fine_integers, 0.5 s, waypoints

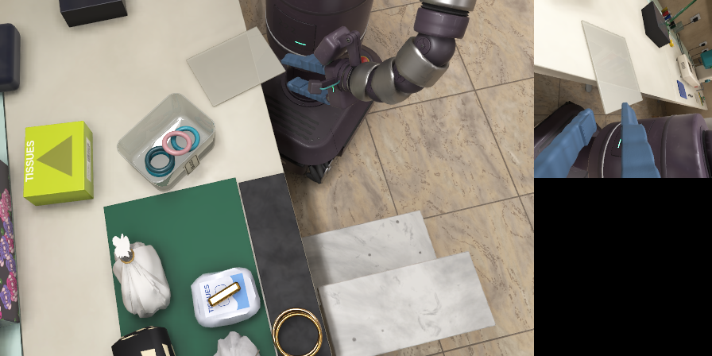R 282 75 773, -12 -84 -54, -38 -46 80, 45. Camera 893 409 1876, -29 -19 -94, -53 85 -1
28184,7533,77280,20830,-4885,1037,4536

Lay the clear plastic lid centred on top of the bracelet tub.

27762,8336,75564,18376,-1704,1056,4535
